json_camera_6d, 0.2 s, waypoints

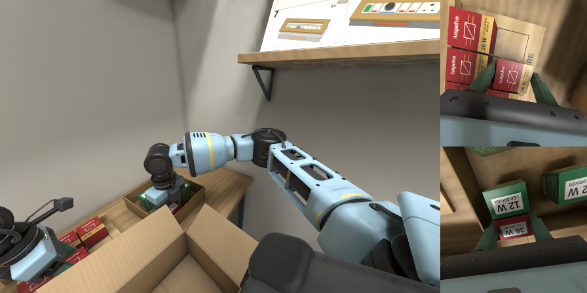R -166 220 499, 0 89 45, 52 -39 76, 54. L -358 284 362, 18 74 64, 83 24 -51, 69. Base. Camera 469, 0 -90 -44
{"right": {"position": [-0.166, 0.220, 0.499], "rotation": [-0.853, -0.236, 0.465, 0.522, -0.387, 0.761], "gripper": 0.054}, "left": {"position": [-0.358, 0.284, 0.362], "rotation": [0.533, -0.623, 0.572, 0.827, 0.242, -0.507], "gripper": 0.069}, "base": [0.000, 0.000, 0.000]}

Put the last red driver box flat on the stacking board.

{"right": {"position": [-0.167, 0.193, 0.486], "rotation": [-0.854, -0.240, 0.461, 0.520, -0.388, 0.761], "gripper": 0.045}, "left": {"position": [-0.355, 0.276, 0.360], "rotation": [0.572, -0.610, 0.547, 0.818, 0.379, -0.433], "gripper": 0.069}, "base": [0.000, 0.000, 0.000]}
